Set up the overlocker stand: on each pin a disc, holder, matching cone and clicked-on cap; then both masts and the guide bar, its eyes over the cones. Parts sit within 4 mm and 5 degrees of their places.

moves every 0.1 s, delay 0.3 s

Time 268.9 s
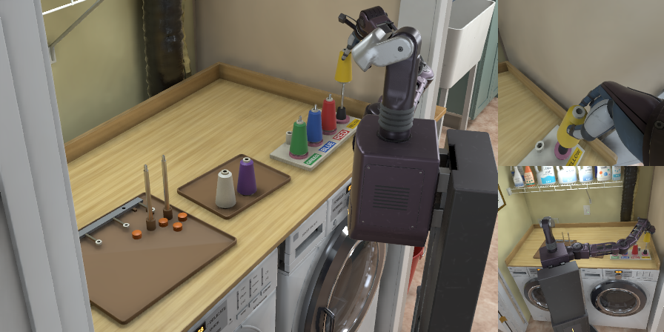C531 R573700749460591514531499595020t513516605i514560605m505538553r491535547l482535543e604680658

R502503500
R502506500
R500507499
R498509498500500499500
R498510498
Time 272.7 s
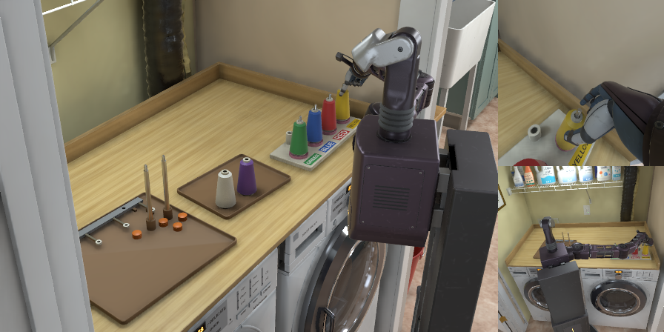C531 R574728750462591514531499595035t513507605i513572605m505536562r491535554l482533549e607687657

R450483466501485498500e502500499
R447483464500483498500r500499501e498499501
R447484463500483498500e495498503
R447486462500484498500e492499504
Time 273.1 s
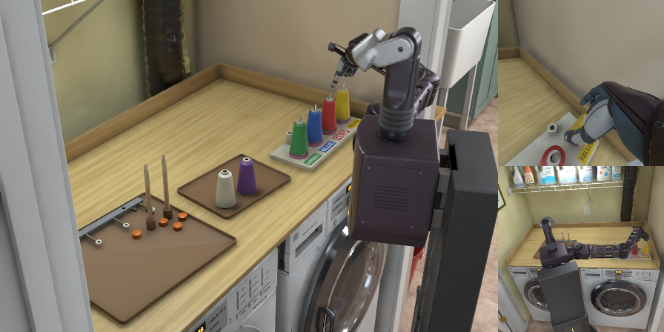C531 R564718743462592510521497598035t513507605i513572605m505536562r492534555l482533550e609685656

R447489462500485498500e491498504
R448493461500486498500e489497505
R449497460500489498500
R449500458500491499500
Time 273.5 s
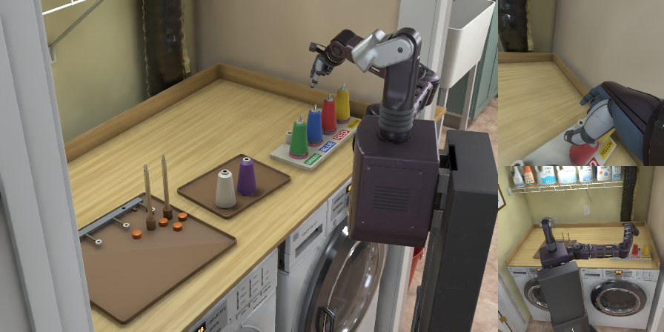C531 R542712727464593503498496600035t513507605i513572605m505536562r492533556l482533550e607684657

R450503457500492499500
R451507457500492498500
R452510457501492498500
R453513456500491498500
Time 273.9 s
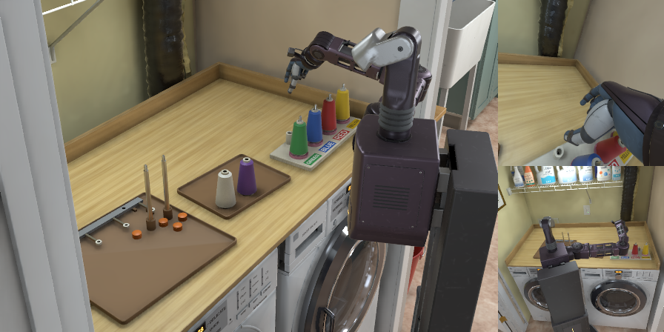C531 R526711714466594499485496599035t513507605i513572605m505536562r492533556l482533550e603682659

R454515455500491498500
R456515455500491498500
R458517453501491498500
R460517452500492498500
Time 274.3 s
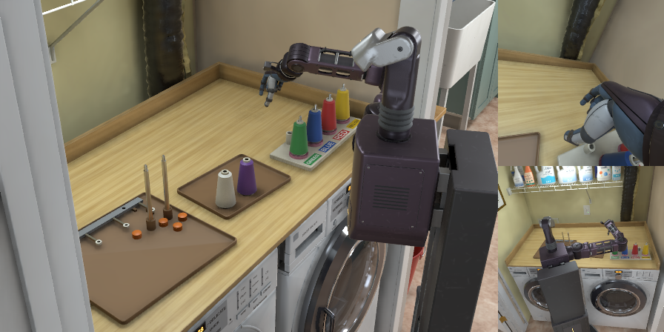C531 R506715696469595495473496596035t513507605i513572605m505536562r492533556l482533550e591679663

R462518451500493499500
R463518450500494499500
R465519449500493499500
R467519448500492498500
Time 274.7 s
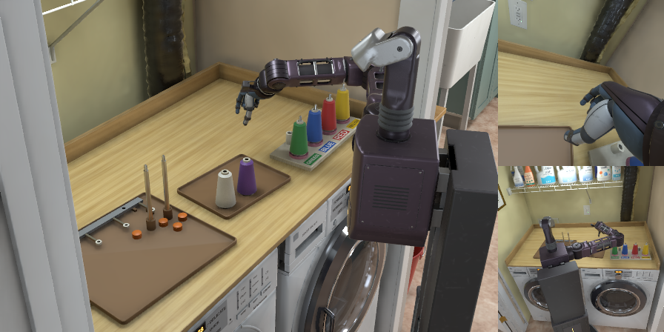C531 R490721679472596493463496593035t513507605i513572605m505536562r492533556l482533550e578678665

R469519447501491498500
R470519445501491498500
R472520444500490498500
R474521444500490498500e455498488
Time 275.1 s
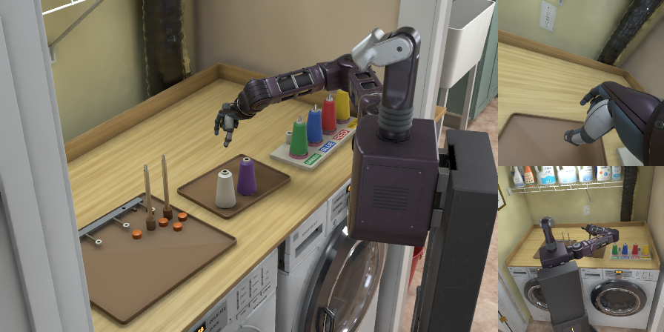C531 R477729660475596490454497589035t513507605i513572605m505536562r492533556l482533550e562679664

R476521444500490498500e454497484
R477519445501491498500
R478519446500492498500
R481517453500493499500
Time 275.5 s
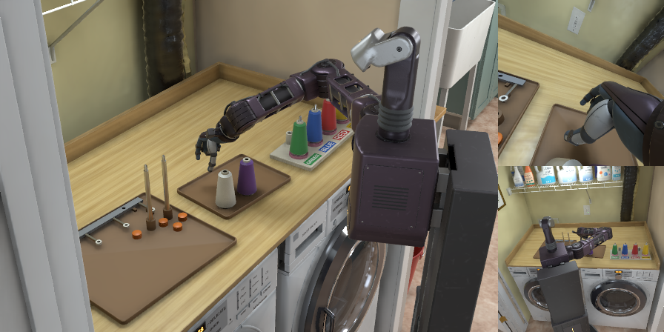C531 R468736642478597488445498583035t513507605i513572605m505536562r492533556l482533550e549681661

R485513464500495500500
R491508477500497500500
hold
R500500496
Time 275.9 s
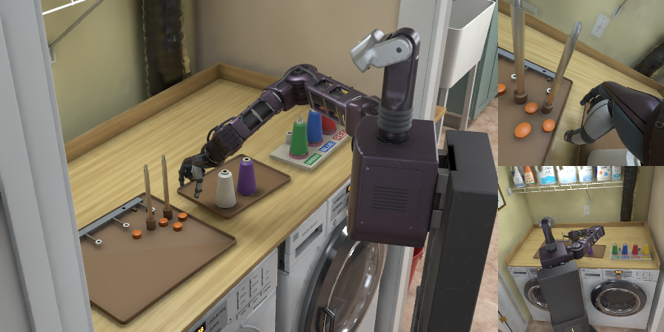C531 R459744620482597487435498576035t513507605i513572605m505536562r492533556l482533550e530683651

hold
hold
hold
hold
